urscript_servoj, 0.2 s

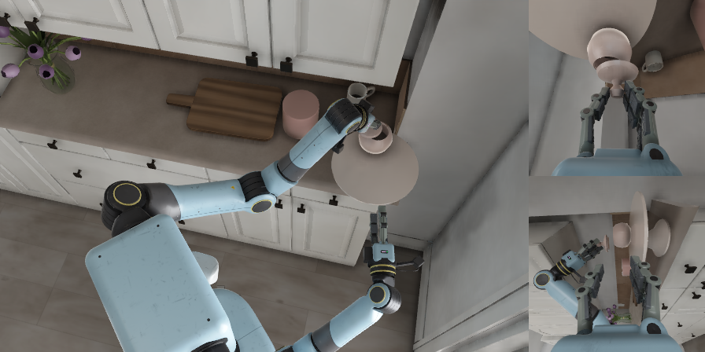R joints 24 0 100 70 -61 -143, 606 -55 1046, 57 82 0, 0 0 -100, 45. L joints 67 -14 72 -23 -98 14, 726 164 1127, 62 17 -77, -25 97 1, 24. Torso joints 414. Camera 128 -356 2261, 20 41 -89, 85 -52 -5
servoj([0.4275, 0.0045, 1.7419, 1.2233, -1.0595, -2.4995]) # right
rq_move(146) # right
servoj([1.1619, -0.2488, 1.2600, -0.3961, -1.7131, 0.2434]) # left
rq_move(195) # left
set_torso([0.414])

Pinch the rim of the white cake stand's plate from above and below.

servoj([0.4385, 0.0048, 1.7615, 1.2144, -1.0662, -2.4797]) # right
servoj([1.2209, -0.2475, 1.2527, -0.3929, -1.7520, 0.2386]) # left
rq_move(208) # left
set_torso([0.390])
